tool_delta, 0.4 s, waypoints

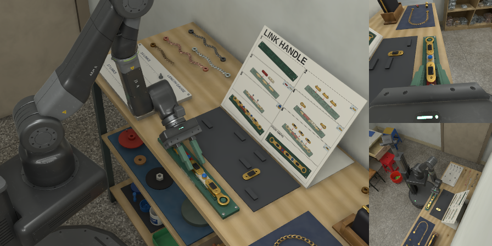R 37 1081 958, 45 56 -70, -84 0 -55, 31. Base. Camera 1972, 0 69 72, 100 0 0

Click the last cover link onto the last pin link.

R528489495506485495500
